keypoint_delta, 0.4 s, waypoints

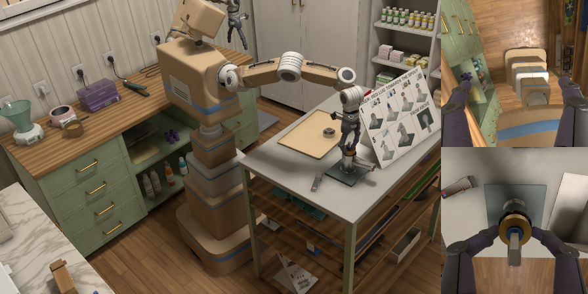R 370 1059 1370, 0 100 0, 76 0 66, 41, tips 0 -28 146, 0 29 146. L -34 887 2153, 0 100 0, 57 0 -82, 126, tips 0 75 146, 0 -74 147. Base. Camera 2035, -8 58 81, 99 14 0

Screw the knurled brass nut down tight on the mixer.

R500502500501500551499500449t500517495i500475492 L500500500500500500500500500 B499500500
